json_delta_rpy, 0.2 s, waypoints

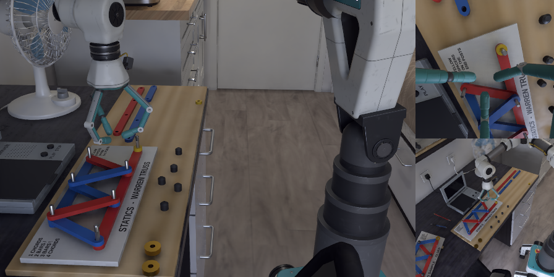R 535 -131 56, 0 1 -100, -46 89 1, 31, tips 0 -22 167, 19 11 167, -19 11 167. Base. Camera 495 778 513, -16 -88 -44, -98 19 0

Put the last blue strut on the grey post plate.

{"arm": {"position": {"x": -29.8, "y": -110.1, "z": 0.3}, "rotation": {"roll": -0.2, "pitch": 0.1, "yaw": 12.5}, "thumb": {"thumb_x": 0.0, "thumb_y": -0.3, "thumb_z": 0.1}, "index": {"index_x": 0.1, "index_y": 0.0, "index_z": -0.1}, "middle": {"middle_x": 0.8, "middle_y": 0.4, "middle_z": -0.1}}, "base": {"forward": -0.3, "left": -0.1, "turn_left": 0.0}}
